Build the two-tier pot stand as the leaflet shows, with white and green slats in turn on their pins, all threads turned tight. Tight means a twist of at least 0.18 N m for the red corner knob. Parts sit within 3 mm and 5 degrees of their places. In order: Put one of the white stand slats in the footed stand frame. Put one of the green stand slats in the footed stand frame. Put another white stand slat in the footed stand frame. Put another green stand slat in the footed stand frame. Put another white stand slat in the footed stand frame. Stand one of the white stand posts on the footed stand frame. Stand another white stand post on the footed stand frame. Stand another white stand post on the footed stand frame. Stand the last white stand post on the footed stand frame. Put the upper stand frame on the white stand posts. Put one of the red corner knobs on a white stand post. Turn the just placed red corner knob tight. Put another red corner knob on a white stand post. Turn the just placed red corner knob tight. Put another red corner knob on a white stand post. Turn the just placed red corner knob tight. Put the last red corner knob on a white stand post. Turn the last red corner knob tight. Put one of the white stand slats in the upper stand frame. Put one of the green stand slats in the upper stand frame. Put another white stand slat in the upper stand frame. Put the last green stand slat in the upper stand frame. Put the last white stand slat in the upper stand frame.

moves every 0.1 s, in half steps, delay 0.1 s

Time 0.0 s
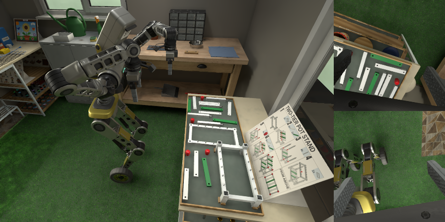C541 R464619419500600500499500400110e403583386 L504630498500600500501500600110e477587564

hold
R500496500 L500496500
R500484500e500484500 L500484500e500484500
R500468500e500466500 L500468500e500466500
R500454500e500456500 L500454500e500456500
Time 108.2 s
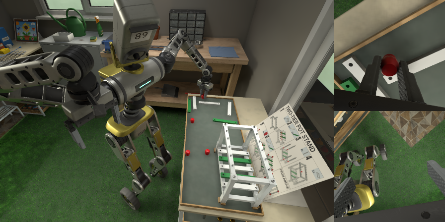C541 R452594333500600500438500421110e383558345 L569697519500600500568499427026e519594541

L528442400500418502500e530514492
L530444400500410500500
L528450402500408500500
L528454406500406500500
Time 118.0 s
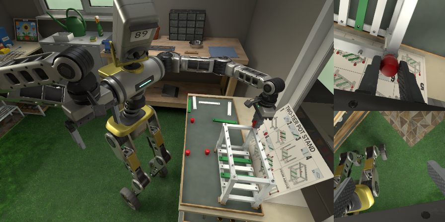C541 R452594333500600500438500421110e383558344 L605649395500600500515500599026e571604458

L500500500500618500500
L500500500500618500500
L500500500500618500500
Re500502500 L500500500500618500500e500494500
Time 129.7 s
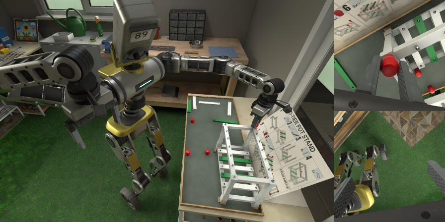C541 R452594333500600500438500421110e383558345 L605650395500600500424500435026e571603459

L500500500500450500508
L500500500500406500500e500496498
L500500500500386500500
L502500500500382500500
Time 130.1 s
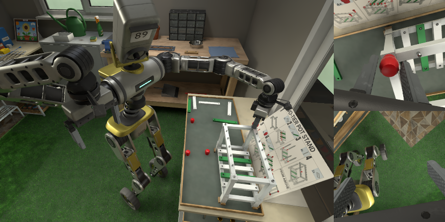C541 R452594333500600500438500421110e383558345 L605650395500600500452500412034e571602459

L500500500500382500500
L500500500500382500500e500498500
L500500500500382500500
L500500500500382500500
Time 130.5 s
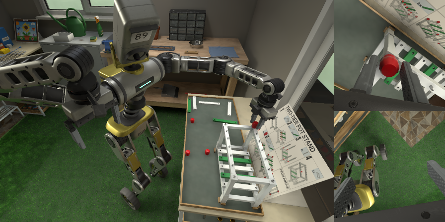C541 R452594333500600500438500421110e383558345 L605650395500600500537500407034e571603459

L500500500500382500500
L500500500502382500500e498496500
L500500500500382500500
L500500500500382500500
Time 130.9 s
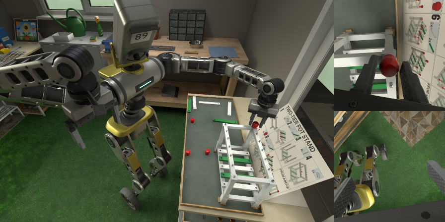C541 R452594333500600500438500421110e383558345 L605650395500600500595500469034e571603458

L500502500500382500500
L500500500500382500500e500496496
L500500500500382500500
L500498500500382500500
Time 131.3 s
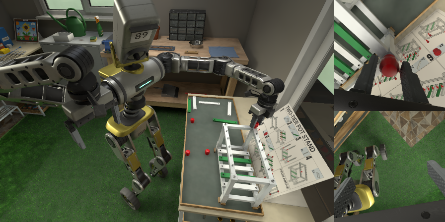C541 R452594333500600500438500421110e383558345 L605650395500600500584500554034e571603458

L500500500500382500500
L500502500500382500500
L500500500500382500500e498500502
L500500500500380500500
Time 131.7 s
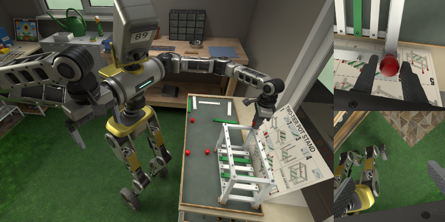C541 R452594333500600500438500421110e383558345 L605650395500600500512500599034e571604458

L500498500500380500500
L500500500500398500500e502502502
L500500500500480500500
L500500500500568500465
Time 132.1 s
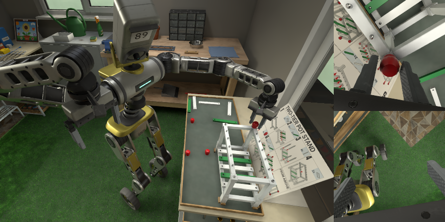C541 R452594333500600500438500421110e383558345 L605650395500600500434500575034e571604458

L500500498500610500500e502496502
L500500498500618500500
L500500500498620500500
L500500500498620500500
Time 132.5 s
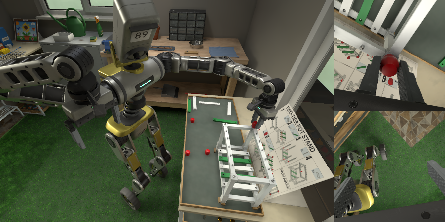C541 R452594333500600500438500421110e383558345 L605650395500600500493500600026e571603458

Re500502500 L500500500500618500500e500494502
L500500498500618500500
L500500500500618500500
L500500500500618500500
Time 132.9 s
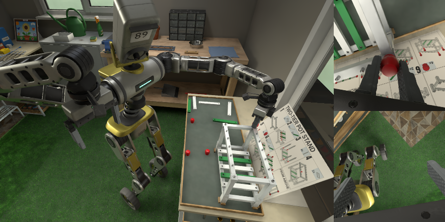C541 R452594333500600500438500421110e383558345 L605650395500600500573500568026e571603458

L500500500500618500500
Re500502500 L500500500500620500500e500494500
L500500500500620500500
L500500500500618500500
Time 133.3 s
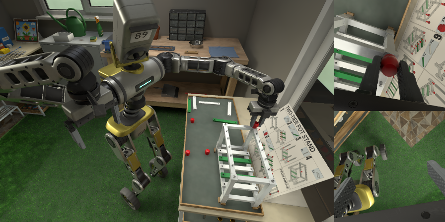C541 R452594333500600500438500421110e383558345 L605650395500600500599500486026e571603458

L500500500500618500500
L500500500500618500500e500496500
L500500500500618500500
L500500500500618500500
